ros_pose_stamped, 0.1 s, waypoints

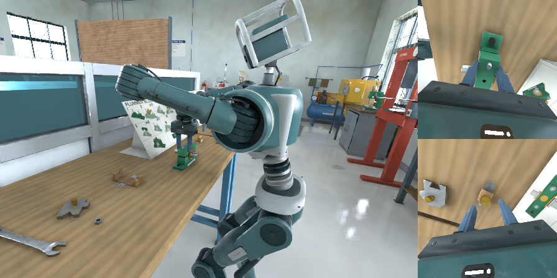R 464 -303 78, 1 0 -100, 72 69 0, 49. L 352 37 86, 0 -4 -100, 99 11 0, 40. Base. Camera -109 756 412, 41 -86 -31, -89 -44 6
right_pose: {position: {x: 0.4636, y: -0.3030, z: 0.0783}, orientation: {x: 0.391, y: 0.920, z: 0.001, w: 0.002}}
right_gripper: {position: 0.0490}
left_pose: {position: {x: 0.3521, y: 0.0367, z: 0.0861}, orientation: {x: 0.668, y: 0.744, z: -0.014, w: 0.015}}
left_gripper: {position: 0.0399}
base: {forward: 0.0000, left: 0.0000, turn_left: 0.000}

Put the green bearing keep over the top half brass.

right_pose: {position: {x: 0.4631, y: -0.3029, z: 0.0796}, orientation: {x: 0.391, y: 0.920, z: 0.002, w: 0.002}}
left_pose: {position: {x: 0.3522, y: 0.0372, z: 0.0849}, orientation: {x: 0.668, y: 0.744, z: -0.010, w: 0.013}}
left_gripper: {position: 0.0300}
base: {forward: 0.0003, left: 0.0001, turn_left: 0.000}
